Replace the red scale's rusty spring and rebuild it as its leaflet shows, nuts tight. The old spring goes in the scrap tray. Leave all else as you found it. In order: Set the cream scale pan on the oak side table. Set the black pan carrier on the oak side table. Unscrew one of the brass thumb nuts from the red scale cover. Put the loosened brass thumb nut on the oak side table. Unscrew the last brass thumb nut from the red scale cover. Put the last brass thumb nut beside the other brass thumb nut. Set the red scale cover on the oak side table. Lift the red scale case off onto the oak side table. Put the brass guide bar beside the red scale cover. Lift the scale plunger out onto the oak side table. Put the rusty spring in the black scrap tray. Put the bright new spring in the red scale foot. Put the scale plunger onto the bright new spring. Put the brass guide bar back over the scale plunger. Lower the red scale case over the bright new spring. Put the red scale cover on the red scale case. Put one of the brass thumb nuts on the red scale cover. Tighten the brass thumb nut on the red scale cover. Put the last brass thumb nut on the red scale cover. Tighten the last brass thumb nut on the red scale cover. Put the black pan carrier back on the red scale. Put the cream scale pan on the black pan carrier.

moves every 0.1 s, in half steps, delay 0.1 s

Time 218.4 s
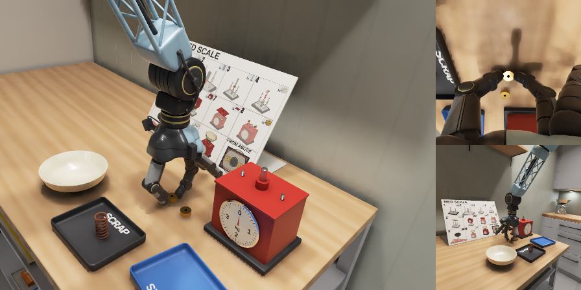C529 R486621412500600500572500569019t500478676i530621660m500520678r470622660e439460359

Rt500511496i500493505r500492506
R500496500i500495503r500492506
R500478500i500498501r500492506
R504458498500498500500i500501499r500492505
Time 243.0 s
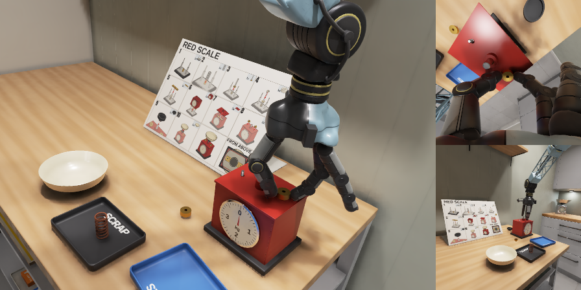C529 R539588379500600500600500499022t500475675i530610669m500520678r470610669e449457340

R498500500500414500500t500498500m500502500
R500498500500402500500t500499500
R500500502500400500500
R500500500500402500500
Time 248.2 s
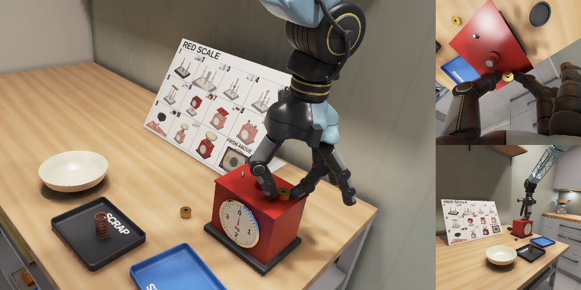C529 R539588379500600500598500519023t500475675i530609669m500521678r470609669e450456339

R500500500502400500500t500499500
R500500500502402500500
R498500500500402500500i500509494r500510493
R498498500500402500500t500503500i500516488m500497500r500516488
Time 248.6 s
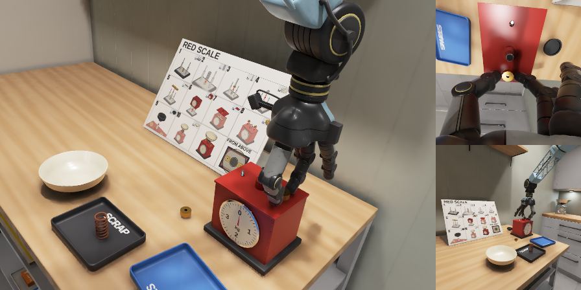C529 R539588379500600500562500579025t500473676i530609669m500522678r470609669e453456331

R498500500500402500500t500504500e522504458
R500500498502420500500t500504500
R500500500500458500500t500501500m500497499
R500500502500506500500t500506498i500498501m500488496r500496503
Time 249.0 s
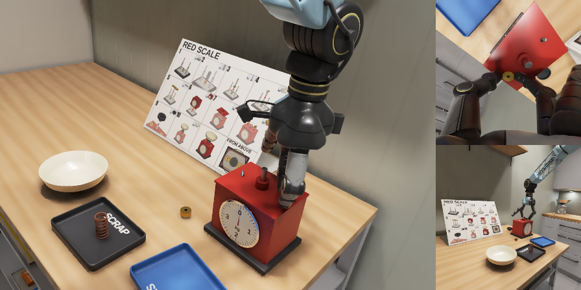C529 R539588379500600500504500600022t500476676i530624658m500521678r470624658e457457324

R500500502500554500500t500510496i500494505m500480492r500493506
R500500500500586500500t500511496i500492506m500482493r500492506
R500498500500600500500t500512495i500492506m500481492r500492506
R500498500500602500500i500492506r500492506
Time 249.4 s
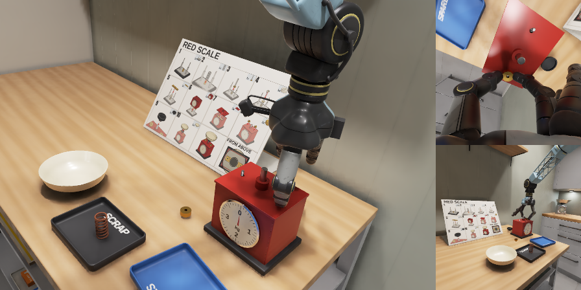C529 R539588379500600500544500590018t500477675i530618663m500518677r470617663e456457327

R500498498500600500500t500513495i500492505m500480492r500492505
R500498498498598500500i500492505r500492505
R500498498498598500500i500492505r500492505
R500498500500600500500t500512496i500492504m500481493r500492504
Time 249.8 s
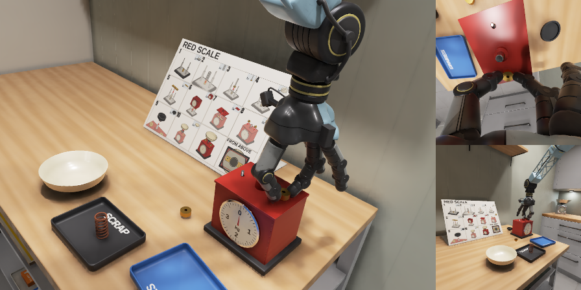C529 R539588379500600500595500531018t500477675i530607670m500518677r470607670e451456337

R500498500500574500500t500506498i500498501m500491497r500498501
R500498500500534500500t500500499i500504497m500501500r500504497
Rt500499500
Rm500501500
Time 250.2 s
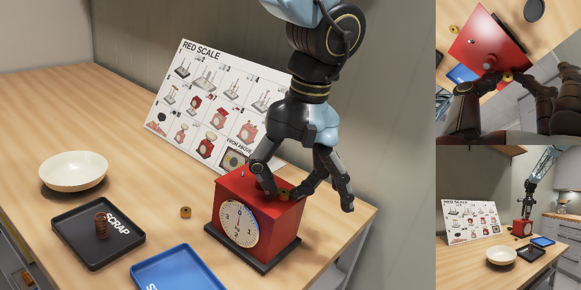C529 R539588379500600500600500497020t500476675i530606670m500520678r470605670e449456340

R500500500500474500500t500499500i500502499r500502499
R500500500500436500500m500501500
R500500500500408500500t500498500m500502500
R498498500500400500500
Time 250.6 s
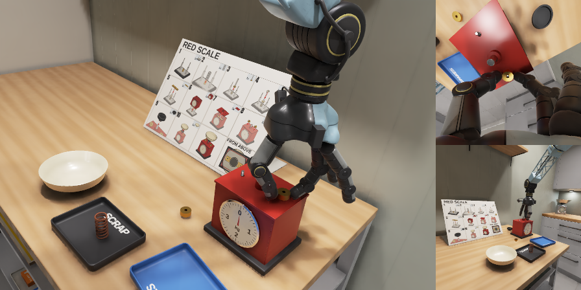C529 R539588379500600500596500526023t500474675i530609668m500521678r470609668e450456338

R498500500500402500500
R498500500500402500500i500501500r500501500
R500500500500402500500t500501500i500516489m500499500r500516488e522504458
R500500500502402502500t500504500m500497500
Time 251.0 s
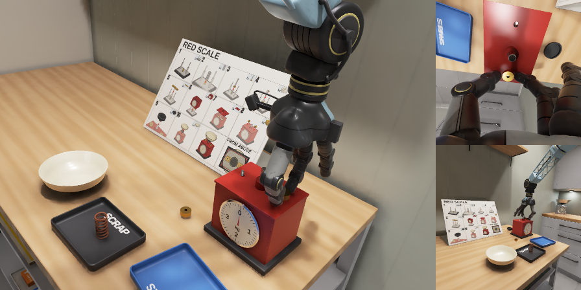C529 R539588379500600500556500583026t500473675i530610668m500522678r470610668e454456331

R500498498502404502500
R500500500500434500500t500504500m500501500
R498500502500472500500t500501500m500497499r500501499
Rt500505498i500499501m500488496r500497503
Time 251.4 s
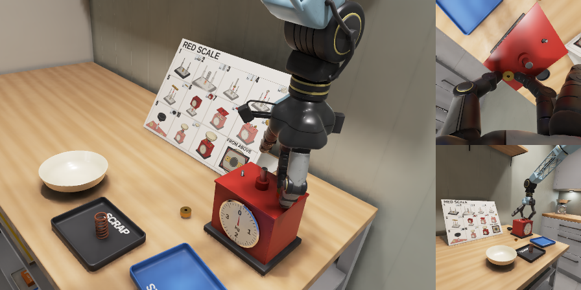C529 R539588379500600500503500600022t500476676i530623659m500522678r470624657e457457323

Rt500511496i500495504m500481493r500494505
R500500500500504500500t500513495i500491507m500480492r500492506
R500500500500532500500t500510497i500491507m500485495r500492506
R500500500500570500500t500506498i500492506m500492497r500492506
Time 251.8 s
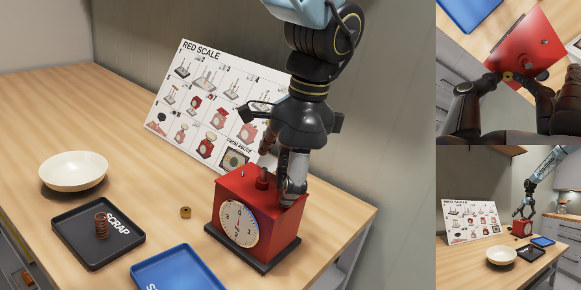C529 R539588379500600500511500599018t500477675i530615665m500518677r470617663e457457324

R500500500498594500500i500492505m500491497r500492505
R500500500498600500500t500507498i500492505m500488496r500492505
R500500500500600500500t500510497i500493504m500485495r500492505
R500500498500600498500t500511496i500492504m500483493r500493504
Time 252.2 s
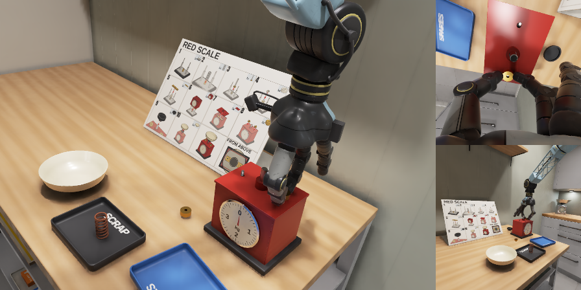C529 R539588379500600500565500576019t500477675i530607670m500519677r470608668e455457330

R500500498498600498500t500513495i500493504m500480492r500493504
R500500500498598500500i500494503r500493504
R500500500500592500500t500510497m500485495r500496502
R500498500500558500500t500503499i500501499m500495498r500501499
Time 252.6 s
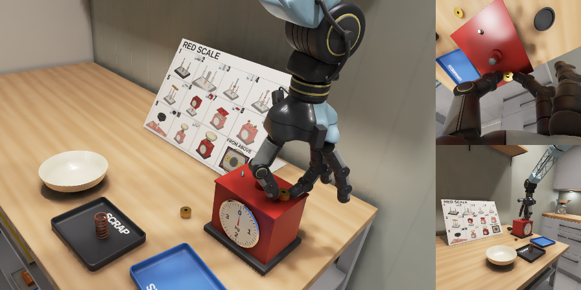C529 R539588379500600500599500515018t500477675i530599674m500518677r470600673e450456338

Rt500499500i500503498m500501500r500504498
hold
R500500500500492500500t500499500i500502499m500501500
R500500500500460500500t500499500
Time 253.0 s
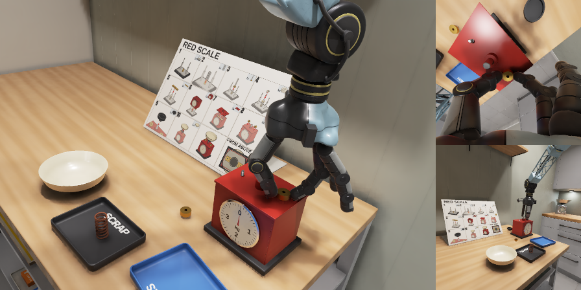C529 R539588379500600500600500498021t500475675i530601673m500520678r470603671e449456340

R500500500500424500500t500498500m500502500
R500500500500404500500t500497500
R498500500500400500500e522500458
R498500500500400500500t500499500
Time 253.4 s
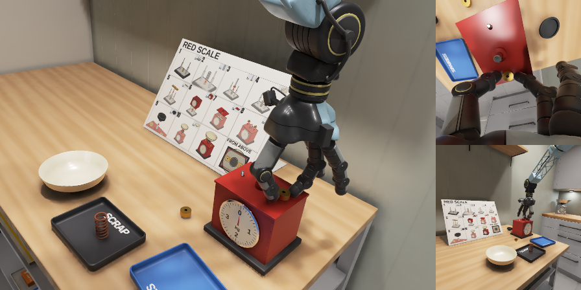C529 R539588379500600500587500549025t500473676i530602673m500522678r470604671e451456336

R500498500502402500500i500511493m500502500r500510494
R500498502502402502500t500503500i500523484m500498500r500521485
R498500500500402502500t500504500m500497500
R500500500500414500500
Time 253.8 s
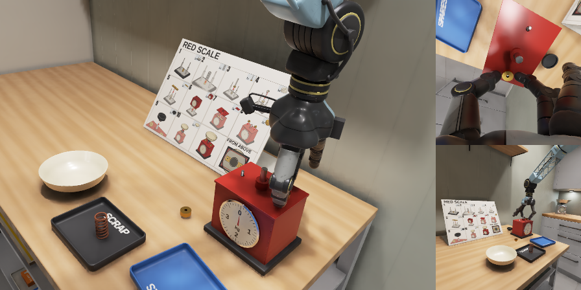C529 R539588379500600500534500594025t500474676i530617663m500522678r470617663e455457327

R498500500500450500500t500504500m500501500
R498500500500496500500t500503499i500499500m500494498r500500501
R500502500500546500500t500508497i500495504m500486495r500496504
R500500500500582500500t500512495i500493506m500478491r500493506
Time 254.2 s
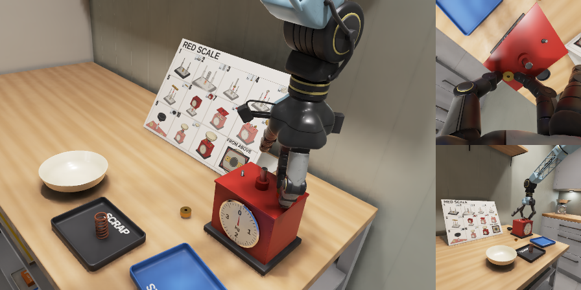C529 R539588379500600500509500600021t500477676i530623658m500521678r470624657e457457324

R500500500500598500500i500492506m500480492r500493506
R500498500500600500500t500513495i500492506m500480492r500492506
R500498500500600500500i500492506r500492506
R500498500498600500500i500492505r500492506
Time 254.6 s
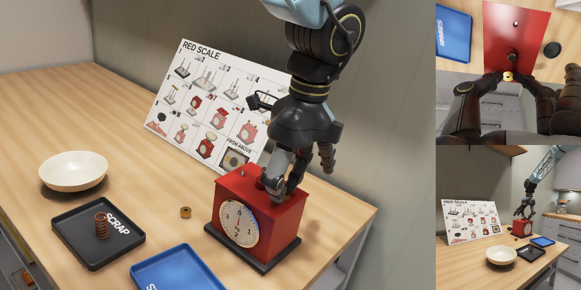C529 R539588379500600501570500571018t500478675i530614665m500519677r470616664e454456331

R500498500498600500500i500492505r500492505
R500498500498598500500i500492505r500492505
R500498498500580498500t500507498i500498501m500489497r500497502
R500498500500542498500t500501500i500504498m500499500r500504497
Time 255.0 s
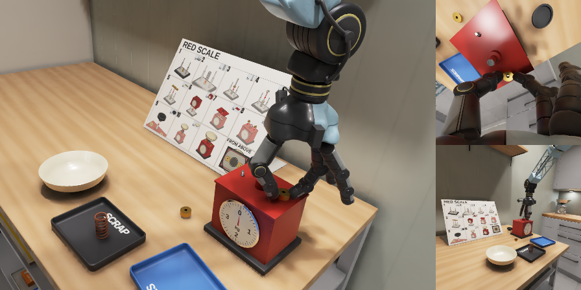C529 R539588379500600500600500509018t500477675i530605671m500519677r470606671e450456338

R500498500t500499500m500501500r500506496
hold
R500500500500480500500t500499499m500500499
R500500500500444500500m500501500e515500472
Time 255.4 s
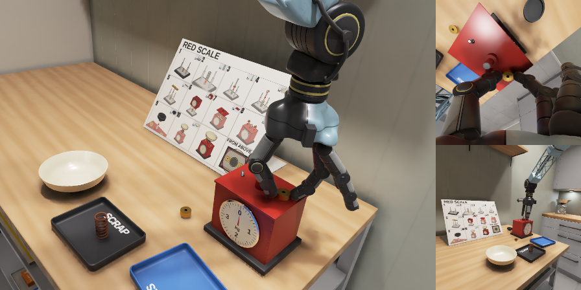C529 R539588379500600500600500499022t500475675i530610668m500520677r470611667e449456340

R500500500500414500500t500498500m500502500
R500500500500402500500
R498498500500400502500t500499500
R498500500500400502500
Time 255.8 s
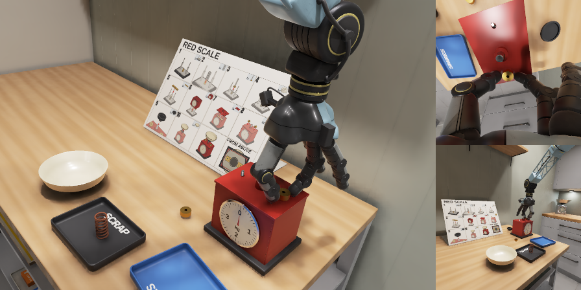C529 R539588379500600500583500555025t500474675i530610668m500522677r470612667e452456334

R500500500502402500500t500499501i500514489m500500501r500513490
R500500500502402500500t500503501m500497501
R500498500500402500500r500511491
R500500500500428500500t500504500m500497500
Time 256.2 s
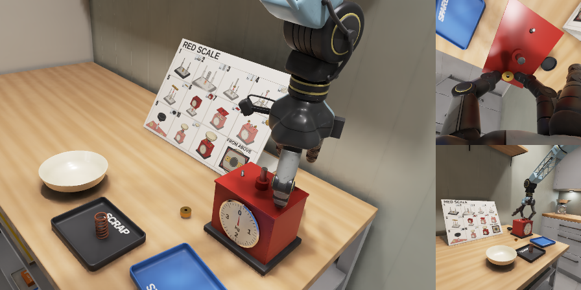C529 R539588379500600500527500596024t500474676i530622660m500522678r470622659e456457327

R498500500500466500500t500502499m500494498r500501499
R498500500500518500500t500507497i500495504m500487495r500495504
R500500500500564500500t500512495i500493506m500480491r500493506
R500500500500590500500i500492506r500493506
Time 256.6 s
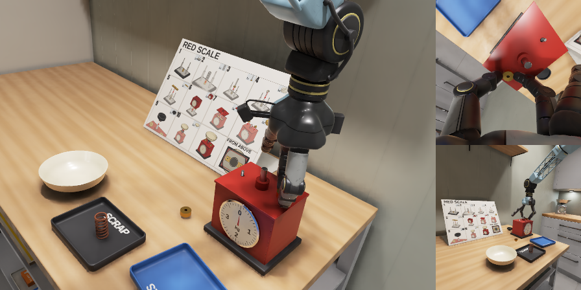C529 R539588379500600500515500599019t500477675i530622659m500519678r470622659e457457324

R500498500500598500500t500512496i500492506m500481492r500492506
R500498500500600500500i500492506m500481492r500492506
R500498500498600500500i500492505r500492506
R500498500498600500500i500492505r500492505
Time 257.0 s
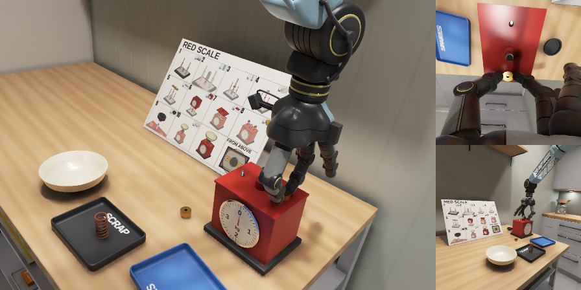C529 R539588379500600501575500566018t500477675i530612667m500519677r470613666e453456331

R500498498498600500500i500492505r500492505e485500530
R500498498500596500500t500510496i500494504m500484493
R500498498500566500500t500504499i500499500m500493498r500501500
R500498500t500499500i500504497m500500501r500505497
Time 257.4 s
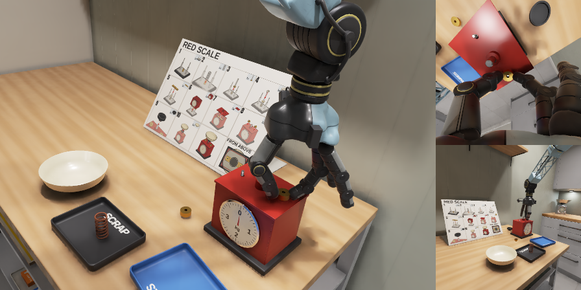C529 R539588379500600500600500503018t500477675i530604672m500519677r470605672e450456338

Rm500501500
R500500500500496500500t500499500
R500500500500466500500m500501499
R500500500500428500500t500498500m500502500
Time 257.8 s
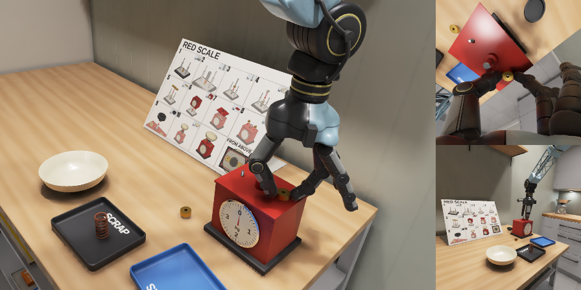C529 R539588379500600500600500506022t500475675i530608669m500521678r470610669e450457339

R500498500500406500500m500502500
R500500500502402500500t500498500
R498500500502402500500
R498500500500402500500
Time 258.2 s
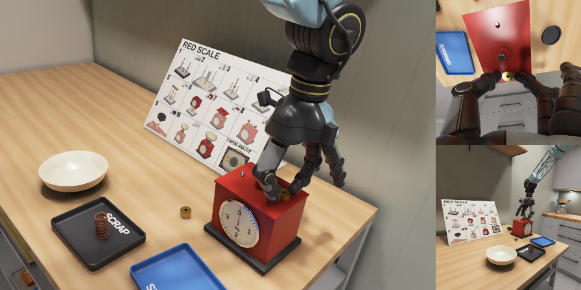C529 R539588379500600500579500561026t500473676i530608669m500522678r470610668e452456334

R498498500500402500500t500502500i500517488m500498500r500515488
R500500500500402500500t500504500m500497500
R500500498502408500500r500512490
R500500500502440500500t500501500m500501500
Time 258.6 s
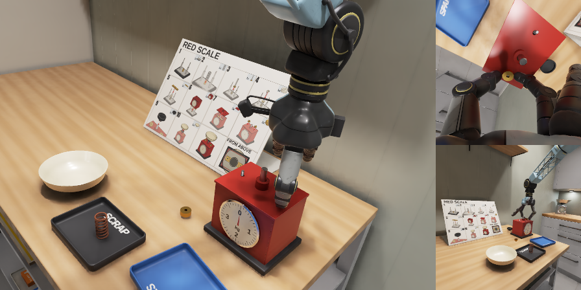C529 R539588379500600500521500598023t500475676i530623659m500522678r470622659e456457327

Rt500504499i500499500m500492498r500499501
Rt500509497i500495504m500484494r500494505
Rt500513495i500492506m500479491r500493506
R500500500500508500500i500492506m500481492r500492506
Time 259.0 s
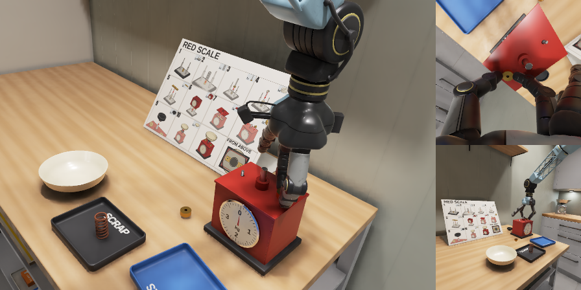C529 R539588379500600500503500600019t500476675i530621660m500519677r470621660e457457324

R500500500498540500500t500514495i500492506m500480492r500492506
R500498500498576500500i500492505r500492506
R500498500500596500500i500492505r500492505
R500498500500600500500i500492505r500492505
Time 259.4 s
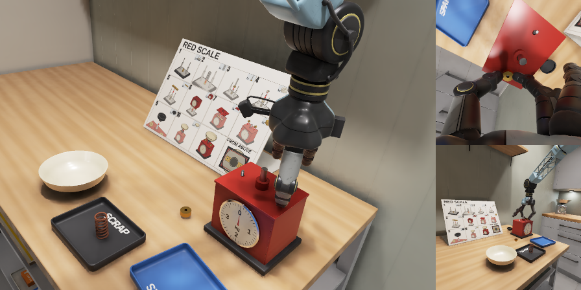C529 R539588379500600500537500593018t500477675i530611667m500518677r470612667e456457327

R500498498500600500500i500492505r500492505e485498532
R500498500498600500500i500492505r500492505
R500498498498600500500i500492504r500492505
R500500500498598500500i500492504r500493503
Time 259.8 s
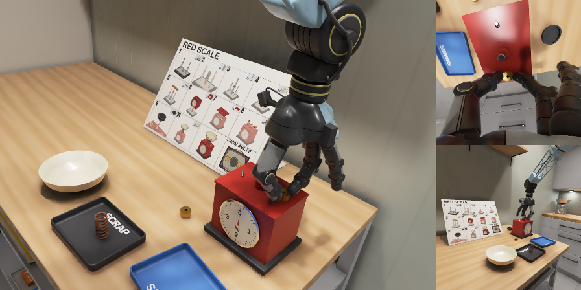C529 R539588379500600500589500545018t500477675i530602672m500518677r470602673e452456334

R500498500500586498500t500509497i500496502m500487495r500498501
R500498500500550498500t500502499i500503499m500497499r500503498
Rt500499500i500505497m500501500r500505498
Rr500504498
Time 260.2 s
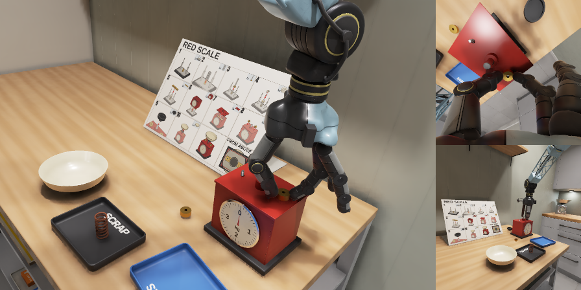C529 R539588379500600500600500497019t500477675i530599674m500519677r470600674e449456340

R500500500500486500500t500499500m500501500
R500500500500452500500
R500500500500418500500t500498500i500501500m500502500
R500500500500402500500
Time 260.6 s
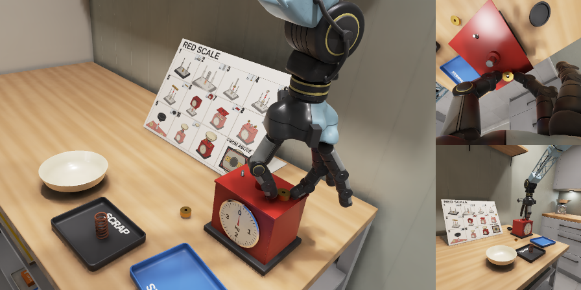C529 R539588379500600500598500519022t500475675i530602672m500521678r470603673e450456339

R498500500500400502500
R498500500500402502500
R500500500502402500500i500514491r500513492
R500500500502402500500t500503500i500522485m500497500r500522484e522504456
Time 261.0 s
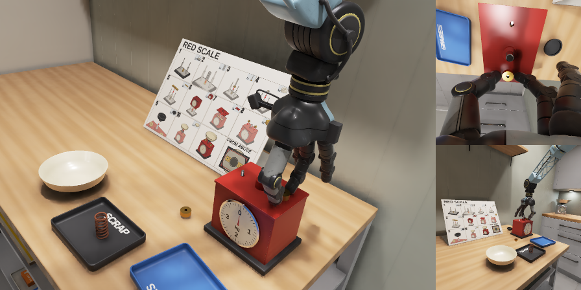C529 R539588379500600500562500579025t500473676i530603672m500522678r470603673e453456332

R498498500500402500500t500504500
R500498500500420500500
R498500500500458500500t500501499
R500500500500506500500t500506498i500498502m500489496r500497503
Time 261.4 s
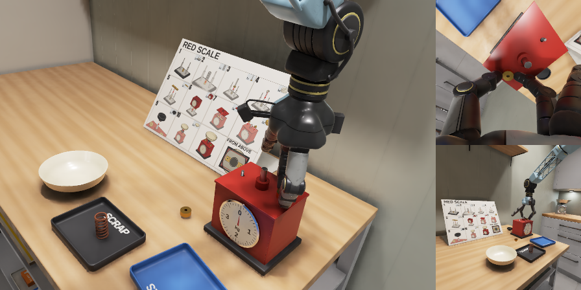C529 R539588379500600500504500600022t500476676i530624658m500521678r470624657e457457324

R500500500500556500500t500511496i500494505m500482493r500493506
R500500500500586500500t500512496i500491508m500480492
R500500500500598500500t500513496i500491507m500479492r500492506
R500500500500600500500i500492506r500492506
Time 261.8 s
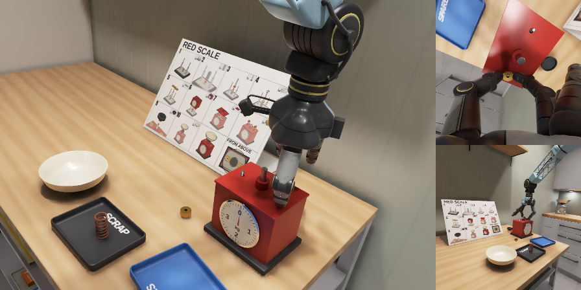C529 R539588379500600500544500590018t500477675i530618663m500519677r470618662e456457327

R500498500500600500500i500492506r500492506
R500498498498600500500i500492505r500492505
R500500498498600500500t500513495i500493504r500492505
R500500500498600500500i500497502r500492505
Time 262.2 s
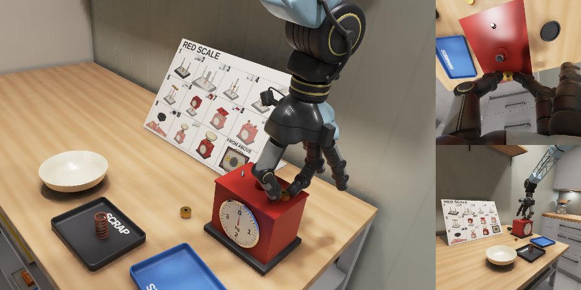C529 R539588379500600500592500539018t500477675i530608670m500519677r470609669e452456335

R500500498500574500500i500495503m500480492r500492505
R500500500500536500500i500494503r500493504
Rt500512496i500497502
Ri500498501
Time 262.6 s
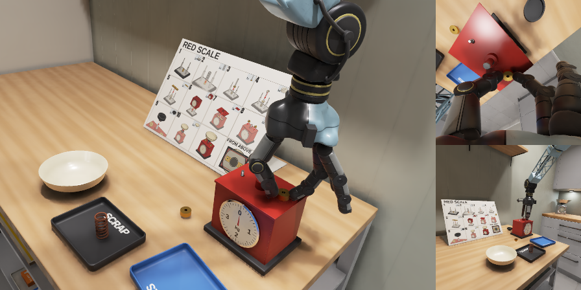C529 R539588379500600500600500497018t500477675i530601674m500519677r470600674e449457340

Ri500497501m500481493r500498501
R500498500t500506498i500498501m500491497r500499500
Rt500500499i500501500m500499500r500501500
R500496500500498498500t500499500i500502499m500501500
hold
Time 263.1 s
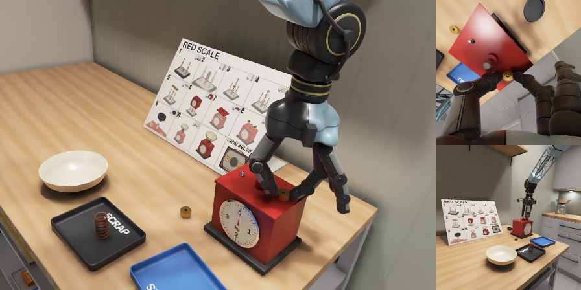C529 R539588379500600500600500497020t500476675i530602674m500520678r470599675e449457340

R500498500500474500500t500499500m500501500
R500500500500438502500t500499500m500501500
R500500500500410500500t500497500m500502500e520498460
R500500500500402500500
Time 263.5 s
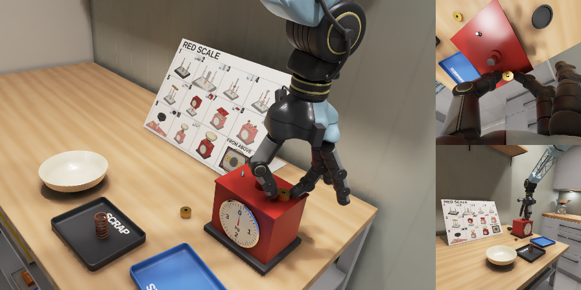C529 R539588379500600500597500526023t500475676i530601674m500521678r470600675e450456338

R498498500502402500500t500499500
R498500500502404502500i500513492m500499500r500513492
R498500500500428500500t500504500i500524483m500496500r500525482
R500500500500466500500t500507500m500495500
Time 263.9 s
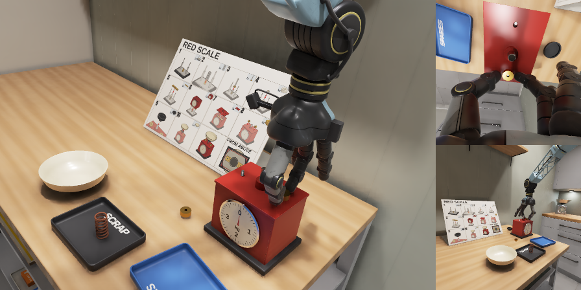C529 R539587379500600500554500584025t500474676i530612667m500522678r470610669e454456329

Rm500495500
Rt500501500i500504496m500501500
R500500500500514500500t500508497i500499501m500484494r500499501
R500500502500528500500t500518492i500495504m500469485r500494505
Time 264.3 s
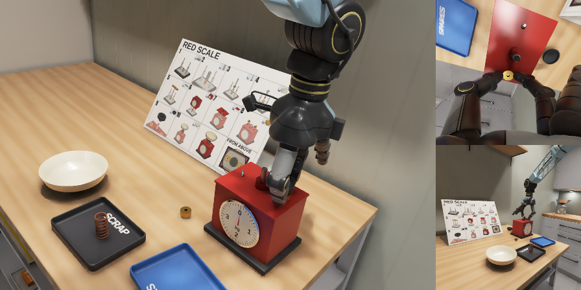C529 R539587379500600500552500585021t500477676i530624658m500521679r470624658e455456329

R500500500500538500500t500525488i500493506m500460478r500493506
R500500500500542500500i500493506m500463480r500492506
R500500500500544500500t500525489i500492506m500462479r500492506
R500500500500542500500i500492506r500492506
